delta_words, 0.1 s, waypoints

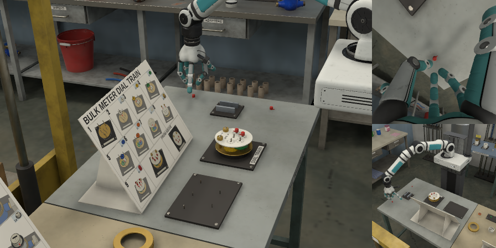R -1 786 1807, 0 100 0, -91 0 43, 20, tips 0 -18 146, 112 -36 129, 11 14 146, -10 15 146, -111 -36 131. Base. Camera 852, -2 47 88, 100 4 0

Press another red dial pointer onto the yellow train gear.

R left 1 near 1 cw 1 open 1t500500500i500500500m500500500r500500500l498499498 B500499500
